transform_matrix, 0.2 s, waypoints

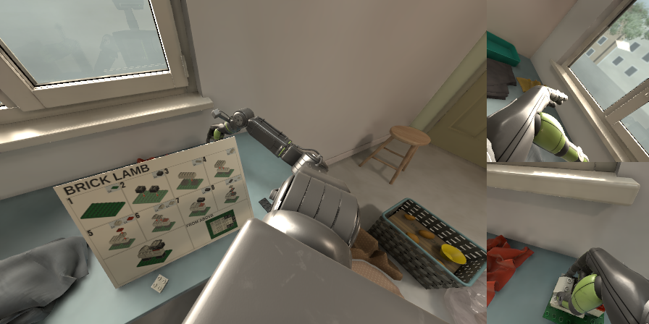R 496 -492 824, 28 48 -83, 86 -51 0, 14, tips 16 26 124, 15 66 125, 7 45 63, -10 43 56, -22 42 51. L 509 204 1088, 62 -77 -12, -78 -63 -2, 96, tips 15 12 123, 21 -106 124, 4 -106 125, -13 -107 122, -28 -104 102. Head -59 44. Camera 62 -70 1282, 37 -62 -69, -86 -52 0
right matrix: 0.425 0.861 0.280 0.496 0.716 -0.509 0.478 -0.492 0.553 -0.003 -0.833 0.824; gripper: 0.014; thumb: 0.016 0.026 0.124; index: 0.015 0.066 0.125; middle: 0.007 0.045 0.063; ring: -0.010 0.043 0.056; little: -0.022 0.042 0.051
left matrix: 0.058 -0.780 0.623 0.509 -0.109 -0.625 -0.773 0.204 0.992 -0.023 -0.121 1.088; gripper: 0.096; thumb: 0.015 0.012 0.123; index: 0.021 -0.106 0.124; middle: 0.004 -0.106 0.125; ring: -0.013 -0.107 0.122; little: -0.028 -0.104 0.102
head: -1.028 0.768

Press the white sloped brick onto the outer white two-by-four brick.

right matrix: 0.424 0.864 0.273 0.494 0.722 -0.504 0.474 -0.490 0.547 -0.004 -0.837 0.813; gripper: 0.000; thumb: 0.019 0.062 0.110; index: 0.021 0.033 0.110; ring: -0.010 0.042 0.056
left matrix: 0.058 -0.780 0.623 0.509 -0.109 -0.626 -0.772 0.203 0.992 -0.024 -0.121 1.088
